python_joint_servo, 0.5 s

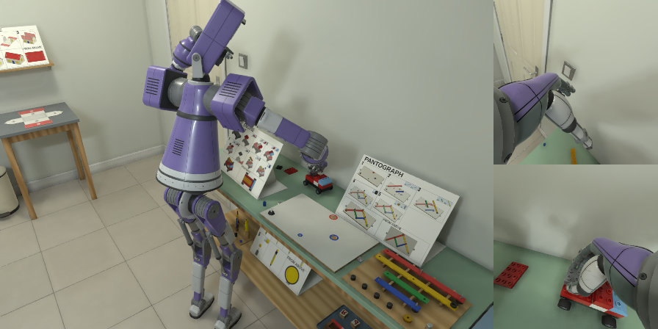R joints 47 60 -70 87 -159 27 -85, 486 -318 58, 16 34 -93, 91 -42 0, 26, tips 14 22 124, 24 63 125, 7 63 123, -10 43 56. L joints 79 47 -20 110 57 -95 89, 530 227 581, 41 -64 -65, -81 -58 6, 96, tips 15 12 123, 21 -106 124, 4 -106 125, -13 -107 122. Torso joints 519. Base. Camera -1012 -927 981, 72 50 -48, 56 -83 -1
right.servo_j([0.814, 1.051, -1.228, 1.519, -2.776, 0.478, -1.491])
right.gripper.move(0.026)
right.move_thumb(0.014, 0.022, 0.124)
right.move_index(0.024, 0.063, 0.125)
right.move_middle(0.007, 0.063, 0.123)
right.move_ring(-0.010, 0.043, 0.056)
left.servo_j([1.379, 0.828, -0.357, 1.919, 0.993, -1.652, 1.554])
left.gripper.move(0.096)
left.move_thumb(0.015, 0.012, 0.123)
left.move_index(0.021, -0.106, 0.124)
left.move_middle(0.004, -0.106, 0.125)
left.move_ring(-0.013, -0.107, 0.122)
torso.move(0.519)
base.move(0.000, 0.000, 0.000)

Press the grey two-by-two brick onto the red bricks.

right.servo_j([0.830, 1.055, -1.252, 1.503, -2.740, 0.441, -1.528])
right.gripper.move(0.011)
right.move_thumb(0.015, 0.049, 0.117)
right.move_index(0.023, 0.054, 0.122)
right.move_middle(0.006, 0.054, 0.120)
right.move_ring(-0.010, 0.042, 0.056)
left.servo_j([1.381, 0.827, -0.358, 1.918, 0.992, -1.652, 1.554])
